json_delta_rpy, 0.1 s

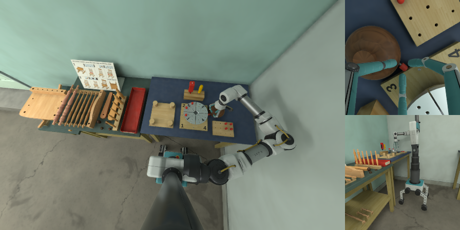R 477 -317 923, 0 -3 -100, -48 88 -3, 26, tips 0 -20 199, 17 10 199, -17 10 200. Base. Camera 64 -4 1851, 36 4 -93, 11 -99 -1

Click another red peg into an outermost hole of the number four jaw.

{"arm": {"position": {"x": 1.0, "y": 2.2, "z": -4.8}, "rotation": {"roll": 0.2, "pitch": 0.1, "yaw": -1.0}}}
